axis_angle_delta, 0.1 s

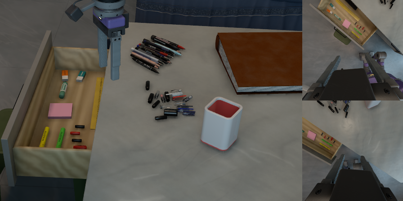R 459 -97 409, 0 -1 -100, -26 -97 1, 52. L 400 248 533, 0 0 -100, 0 -100 0, 80. Camera -150 -820 979, 59 57 -57, 72 -70 5

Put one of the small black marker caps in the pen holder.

right position: 0.7 4.5 -3.1; rotation: 0.05 -0.04 -1.00 7.5; gripper: 4.4
left position: 0.0 0.0 0.0
